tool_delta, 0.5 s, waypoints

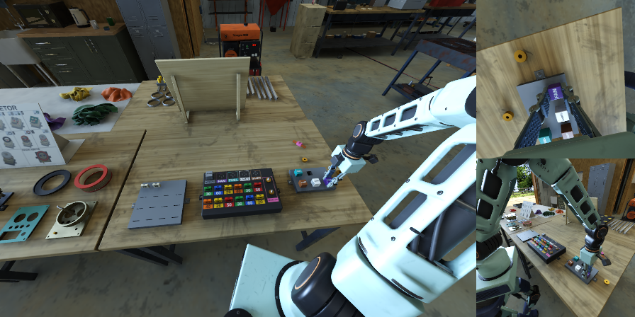R 412 612 381, 0 100 0, 10 0 -100, 27. Base. Camera 657, 0 77 64, 100 0 0

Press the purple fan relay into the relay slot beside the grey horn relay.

R498500480500500500474
